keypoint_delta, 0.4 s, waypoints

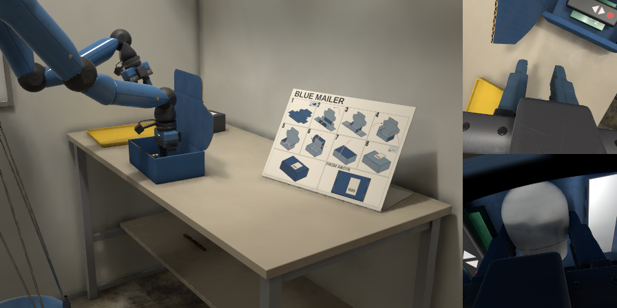R -213 557 1692, 0 100 -1, 48 0 -88, 61. L -294 371 1888, 40 91 -7, -70 26 -66, 30. Base. Camera 574, 0 29 96, 100 0 0

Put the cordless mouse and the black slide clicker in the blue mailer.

R500503499493499514507500488 L515497560484489455499496437 B500500500
